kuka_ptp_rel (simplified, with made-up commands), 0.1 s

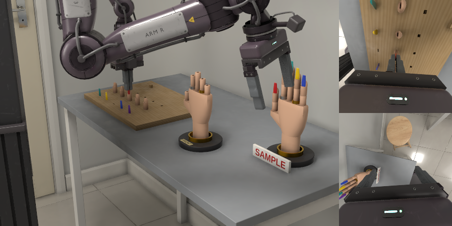R joints -3 2 17 113 13 -97 30, 449 -366 1025, 23 -8 -97, -85 -51 -16, 110. L joints 61 69 -120 84 -32 -5 29, 320 456 823, 0 0 -100, 97 24 0, 3. Torso joints 915. Base. Camera -64 -1261 1346, 28 90 -34, 95 -31 -2

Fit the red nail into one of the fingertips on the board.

L: PTP_REL {A1 -0.10, A2 -0.06, A3 -0.01, A4 -0.18, A5 0.11, A6 0.10, A7 -0.05}
L: GRIP(30.9)
